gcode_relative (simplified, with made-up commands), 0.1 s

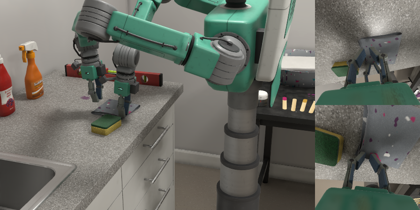R 409 111 928, 11 -4 -99, -7 -100 4, 13. L 513 106 970, -10 -3 -99, -6 -100 4, 13. Base. Camera -242 1584 1628, 31 -87 -39, -94 -33 -2

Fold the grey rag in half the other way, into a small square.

T1 G91 G1 X-0.1 Y0.4 Z-2.0
T2 G91 G1 X0.0 Y0.0 Z0.0 A0.0 B0.0 C0.0 S12.2
